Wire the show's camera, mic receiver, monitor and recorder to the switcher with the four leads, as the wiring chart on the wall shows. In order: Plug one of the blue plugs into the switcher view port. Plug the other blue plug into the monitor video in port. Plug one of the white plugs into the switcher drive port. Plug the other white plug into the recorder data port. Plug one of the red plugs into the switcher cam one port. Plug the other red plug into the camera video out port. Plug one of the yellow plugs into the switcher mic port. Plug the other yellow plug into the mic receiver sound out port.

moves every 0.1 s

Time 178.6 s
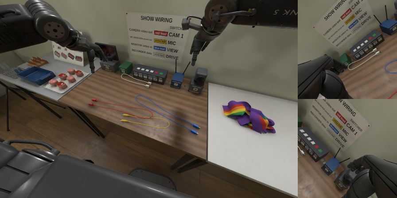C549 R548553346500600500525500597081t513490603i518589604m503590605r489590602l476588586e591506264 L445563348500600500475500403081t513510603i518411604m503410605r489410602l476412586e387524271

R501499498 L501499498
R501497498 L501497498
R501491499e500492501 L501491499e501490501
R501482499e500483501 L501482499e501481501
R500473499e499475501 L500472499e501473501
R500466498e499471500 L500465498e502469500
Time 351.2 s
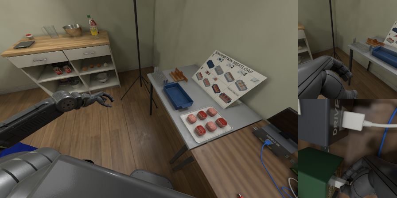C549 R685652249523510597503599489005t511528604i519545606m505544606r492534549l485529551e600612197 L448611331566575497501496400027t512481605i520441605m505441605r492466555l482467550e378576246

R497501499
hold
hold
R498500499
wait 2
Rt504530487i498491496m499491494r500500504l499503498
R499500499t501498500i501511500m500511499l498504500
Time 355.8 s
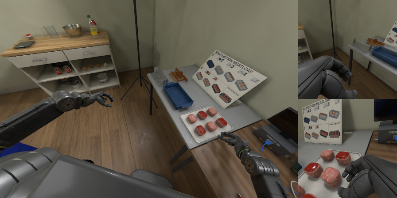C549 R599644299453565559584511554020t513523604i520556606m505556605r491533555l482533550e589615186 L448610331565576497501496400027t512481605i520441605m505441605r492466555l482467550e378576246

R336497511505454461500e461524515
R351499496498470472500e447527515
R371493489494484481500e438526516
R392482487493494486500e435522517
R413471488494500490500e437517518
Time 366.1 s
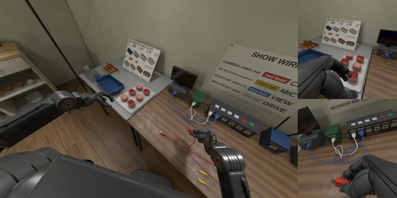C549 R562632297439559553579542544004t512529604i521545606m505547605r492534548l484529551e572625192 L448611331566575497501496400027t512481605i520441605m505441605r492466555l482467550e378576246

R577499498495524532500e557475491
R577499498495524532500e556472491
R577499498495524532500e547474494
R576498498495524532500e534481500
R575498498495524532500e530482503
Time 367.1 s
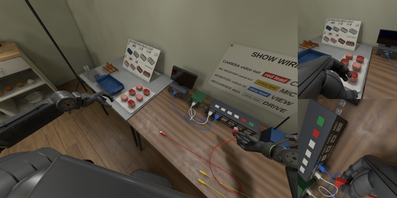C549 R621633297450518585528596497004t512529604i520545606m505547605r492534548l484529551e601610194 L448611331566575497501496400027t512481605i520441605m505441605r492466555l482467550e378576246

R544543503496519524500e505504523
R529550506496516520500
R519548509497513516500
R515536513
R513523514
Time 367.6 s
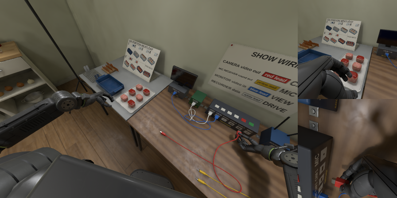C549 R635649300465509593500599490004t512529604i520545606m505547605r492534548l484529551e602612204 L448611331566576497501496400027t512481605i520441605m505441605r492466555l482467550e378576246

R509511511499502502500
R505504506
R502501502
hold
hold
hold
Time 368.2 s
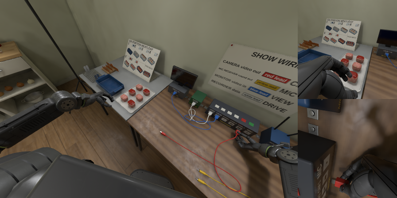C549 R637652303466509594498599489004t512529604i520545606m505547605r492534548l484529551e603613208 L448611331566575497501496400027t512481605i520441605m505441605r492466555l482467550e378576246

R503500504498500501500
R506500507497500502500
R507500507
R505500505
R504499504
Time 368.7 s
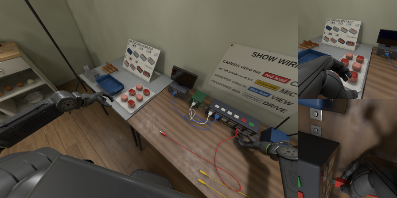C549 R639652305466511593496599487004t512529604i520545606m505547605r492534548l484529551e604612212 L448611331566576497501496400027t512481605i520441605m505441605r492466555l482467550e378576246

R503499503
R503499503
R503499503
hold
hold
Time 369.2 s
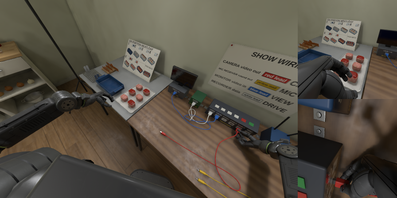C549 R640652307466511593496599486004t511529604i520545606m505547605r492534548l484529551e605611214 L448611331566575497501496400027t512481605i520441605m505441605r492466555l482467550e378576246

R502499501
hold
hold
hold
R502499502
R503498503
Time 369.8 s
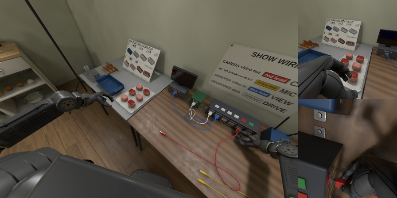C549 R641652307466512593496599486004t510529604i520545606m505547605r492534548l484529551e605611214 L448611331566575497501496400027t512481605i520441605m505441605r492466555l482467550e378576246

R504497505
R504497506
R505496507
R505496508
R506496508
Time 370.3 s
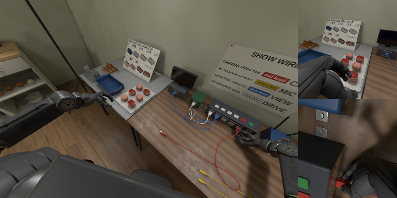C549 R641652308465512593496599486004t509530604i520545606m505548605r492534548l484529551e606611216 L448610331566575498501496400027t512481605i520441605m505441605r492466555l482467550e378576247

R506495508
R506496508
hold
hold
hold
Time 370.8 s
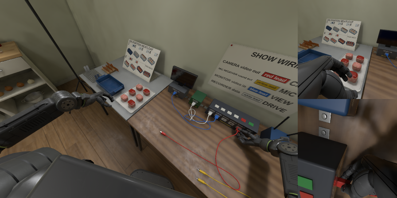C549 R642652309465512593496599486004t509531603i520546606m505548606r492534548l484529551e607610218 L448610331566575498501496400027t512481605i520441605m505441605r492466555l482467550e378576247

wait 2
R502498503
R501499501
R500500500
R499501499
R498501498
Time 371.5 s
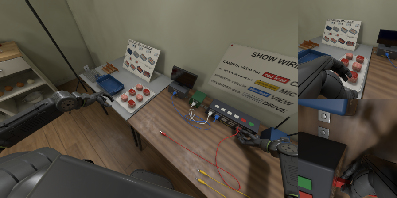C549 R642652308466512593496599486004t510530604i520546606m505548605r492534548l484529551e606611217 L448611331566575497501496400027t512481605i520441605m505441605r492466555l482467550e378576246

R498501498
R498500498
R498500498
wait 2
R499500499t507533482i495481491m499483491l499500500
Rt502512496i498493498m500494498l499500500
R500498499t500499500i500501500m500501500l501500500
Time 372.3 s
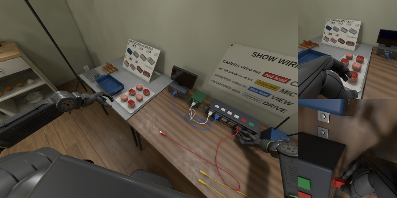C549 R641652308466511593496599486006t511529604i520546607m505548606r492534548l483529551e605611215 L448611331566576497501496400027t512481605i520441605m505441605r492466555l482467550e378576246

R499497499t500499500l501500500
Rt500499499i500502499m500502499
Rt500499499i500502499m500502499
R500498499t500495500i500506499m500505499r500500501l500501500
Rt501494501i499510499m500507500r500500502
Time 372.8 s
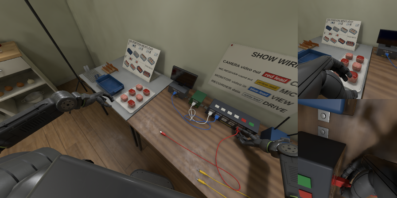C549 R641651308466512593496599486012t510526603i521550606m505552605r492534548l483529551e606611215 L448611331566575497501496400027t512481605i520441605m505441605r492466555l482467550e378576246

Rt502496501i499507499m500505500r500501504
Ri499503500m500502500r500500503l500501500
R501499497t501500500l500501500
R506493485i500499500r500500502l500501500
R512483472501499499500t500501500r500500502l500501500
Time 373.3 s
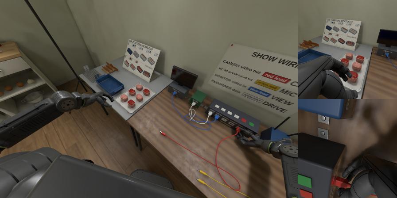C549 R642650306466512593496599486021t512522604i520556605m505556605r492534553l483531551e606610214 L448611331566575497501496400027t512481605i520441605m505441605r492466555l482467550e378576246

R510467466501495493500l500501500e515480462
R502453469502490486500r500500502l500501500e517474456
R480451478503485480500l500501500
R457458487504482476500l500501500
R439472495504479473500r500500501
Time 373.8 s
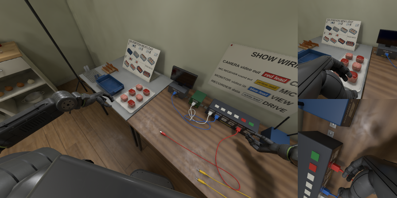C549 R637635296456518588520598490020t512523604i520556605m505556605r492534555l482532551e610603199 L448611331566575497501496400027t512481605i520441605m505441605r492466555l482467550e377576246

R430484499504478471500
R426492502505477470500l500501499
R424497503505476469500
R424500504505476468500
R425501504505476468500
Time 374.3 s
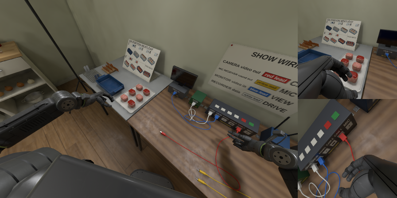C549 R608634297442536573559581506020t512523604i520556605m505556605r492534555l482533550e606603189 L448611331566576497501496400027t512481605i520441605m505441605r492466555l482467550e378576246

R426501504505476468500
R426501504505475468500
R427501504505475468500
R427501504505475467500
R426500504505476467500e485523521
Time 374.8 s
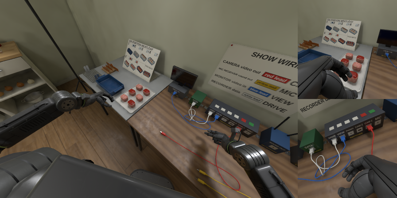C549 R579636298442559556581547534020t512523604i520556605m505556605r492534555l482533550e602608191 L448611331565576497501496400027t512481605i520441605m505441605r492466555l482467550e378576246

R425500504505476467500e480526526
R424500504505477468500e469532527
R424501504505477469500e462533528
R423503504505477470500e456533528
R423505504505478471500e444532522
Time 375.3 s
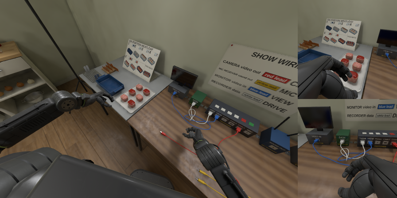C549 R550638300457579544578509561020t512523604i520556605m505556605r492534555l482533550e590620202 L448611331566576497501496400027t512481605i520441605m505441605r492466555l482467550e378576246

R427509503505480473500e433530511
R433512503504483476500e426524500
R444517501503486481500e435516493
R457519501502489485500e455508494
R473516500502492491500e476503496
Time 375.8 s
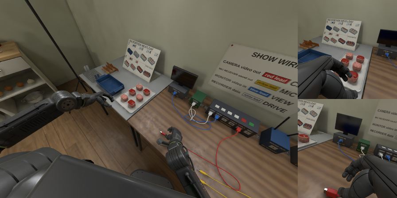C549 R528644301473587540563485576020t512523604i520556605m505556605r492534555l482533550e566629203 L449611331566575497501496400027t512481605i520441605m505441605r492466555l482467550e378576246

hold
hold
hold
R500500499500500500500
hold
hold
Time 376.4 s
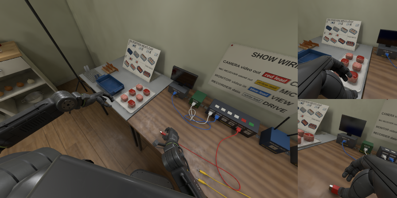C549 R526645301474588540561483578020t512523604i520556605m505556605r492534555l482533550e563629203 L449611331566575497501496400027t512481605i520441605m505441605r492466555l482467550e378576246

R502508505500497500500t500496500i500503500m500503500
R504516510500494500500
R504525512500493500500
R504528510500493500500
R502527505
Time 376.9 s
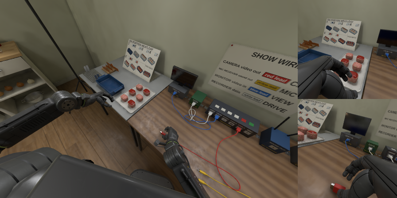C549 R526652304471588538555483581027t512519604i520559605m505559605r492534555l482533550e567629205 L449611331566575497501496400027t512481605i520441605m505441605r492466555l482467550e378576246

R502523502
R501515500
hold
hold
hold
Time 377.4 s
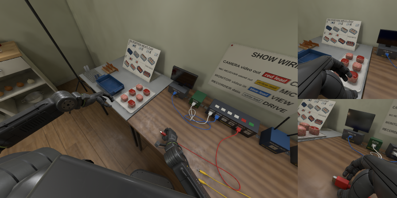C549 R526658305471588538554483583027t513520604i520559605m505559605r492534555l482533550e567629205 L449611331566575497501496400027t512481605i520441605m505441605r492466555l482467550e378576246

hold
Rt500504500i500496500m500495500
hold
Rt500504500i500496500m500495500
Rt500504500i500496500m500495500
Ri500496500m500495500
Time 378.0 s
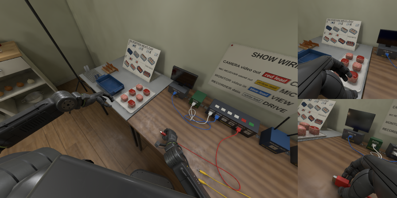C549 R526658305471588537554483583016t513525604i520554605m505552605r492534555l482533550e567629205 L449611331566575497501496400027t512481605i520441605m505441605r492466555l482467550e378576246

Rt500503500i500496500m500495500
Rt500504500i500496500m500495500
Ri500496500m500495500
Rt499504500i500496500m500495500
Rt500501500i500499500m500499499
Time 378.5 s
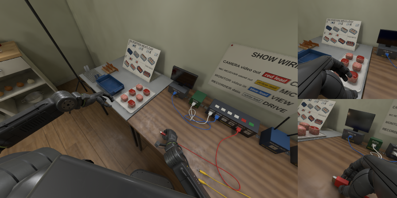C549 R526658305471588538554483583009t513527605i520549606m506547606r492534555l482533550e567629205 L449611331566575497501496400027t512481605i520441605m505441605r492466555l482467550e378576246

Rt501518493i498493497m499492495r500500499l500500499
Rt504533483i497485493m498484490r500500497l500500498
Rt506541473i496479489m498479487
Rm498479487l501500498
Rt506539474i496479489m497478486r500500498l501501498
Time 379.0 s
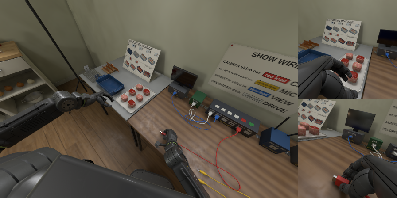C549 R526658305471588538554483583005t513530604i520548605m506547605r492534553l482533548e567629205 L449611331566575497501496400027t512481605i520441605m505441605r492466555l482467550e378576246

Ri496478489r500500498
Rr500500498l500500498
hold
Ri496478488r500500498l500500498
hold
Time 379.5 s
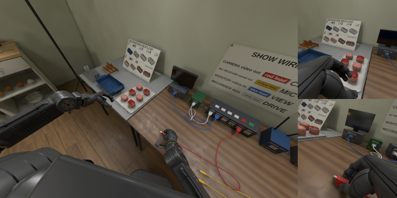C549 R526658305471588538554483583004t514530604i520548605m505547605r492534550l482534545e567629205 L449611331566575497501496400027t512481605i520441605m505441605r492466555l482467550e378576246

hold
Rr500501498l502498504
hold
Rl502498504
Rl502497503
Rl501498503
hold
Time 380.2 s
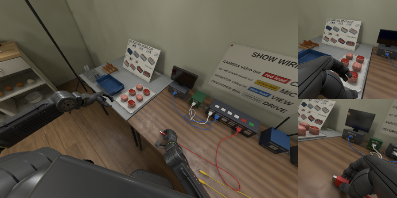C549 R526658305471588538554483583004t514530604i520548605m505547605r492535548l484530549e567629205 L449611331566575497501496400027t512481605i520441605m505441605r492466555l482467550e378576246

hold
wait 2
R501486499500501502500e502500503
R502472499499502504500e502500504
R508456497499506509500e501500503
R516447495498510514500
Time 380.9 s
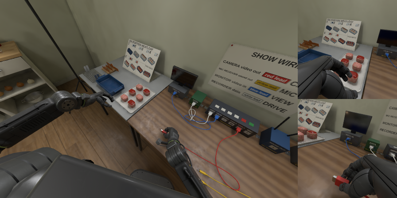C549 R527649305467587538557486581004t514530604i520548605m505547605r492535548l484529551e568629205 L449611331566575497501496400027t512481605i520441605m505441605r492466555l482467550e378576246

R530448490498514518500
R544455487498516521500
R557468483498517523500e523490476
R565480481497518524500e529485470
R569490479497518525500e532481464
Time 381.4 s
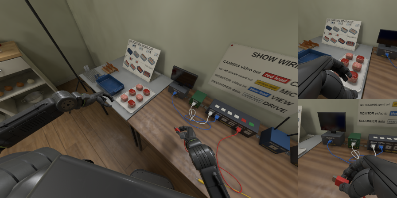C549 R545635300452576544574509566004t514530604i521548605m505547605r492535548l484529551e573627199 L449611331566575497501496400027t512481605i520441605m505441605r492466555l482467550e378576246

R570496479497518524500e530478462
R569499479497518523500e529475462
R567500480498517521500e526474465
R561500482498514518500
R553500484499512514500
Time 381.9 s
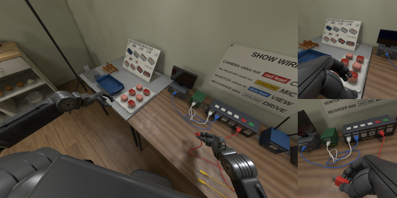C549 R568634293442563552580533550004t514530604i521548605m505547605r492535548l484529551e585617185 L448611331566575497501496400027t512481605i520441605m505441605r492466555l482467550e378576246

R536499489499508509500
hold
R508499497
hold
R501500499
hold
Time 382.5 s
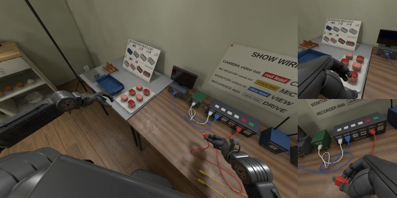C549 R577634291441559556581539544004t514530604i521548605m505547605r492535548l484529551e587614181 L448611331566575497501496400027t512481605i520441605m505441605r492466555l482467550e378576246

B500499500
B498492500
B496480501
B493465501
B491453501
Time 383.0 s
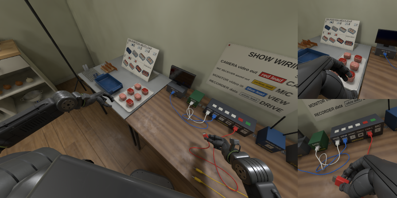C549 R579633290442559556581539544004t514530604i521548605m505547605r492535548l484529551e590613180 L450611331566575497501496400027t512481605i520441605m505441605r492466555l482467550e380576245

B489445501
B488442502
R499499500 B488442502
B489447501
B491455501
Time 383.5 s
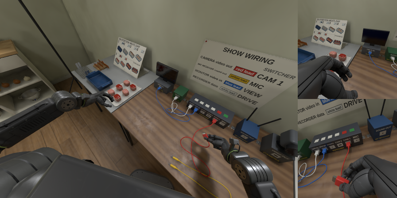C549 R577634291441558556581539544004t514530604i521548605m505547605r492535548l484529551e587614182 L448610331565576497501496400027t512481605i520441605m505441605r492466555l482467550e377576247

B494467501
B496482501
hold
hold
hold
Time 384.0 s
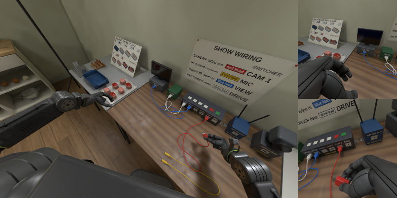C549 R577634291441559556581539544004t514530604i521548605m505547605r492535548l484529551e587614182 L448611331566575498501496400027t512481605i520441605m505441605r492466555l482467550e378576246

hold
hold
R515500494500501502500
R527499489500503504500
R543498482499507509500
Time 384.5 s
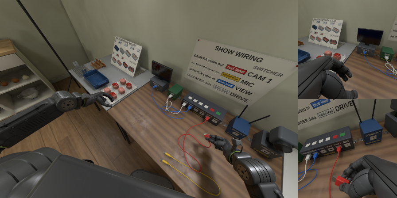C549 R580634290441558556580541543004t514530604i521548605m505547605r492535548l484529551e588612180 L448611331566575497501496400027t512481605i520441605m505441605r492466555l482467550e378576246

R555498477499511515500
R562497474498515520500
R566497472498518523500
R567497472498520525500
R567498472498521526500
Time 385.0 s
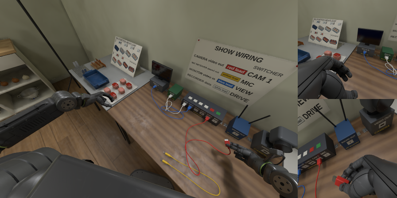C549 R603633281439544566574562527004t513530604i521548605m505547605r492535548l484529551e592603172 L448611331566575497501496400027t512481605i520441605m505441605r492466555l482467550e378576246

R567498472498521528500
R566498472497521529500
R566499472497522529500
R566501472497522528500
R564508473498521527500e516496511
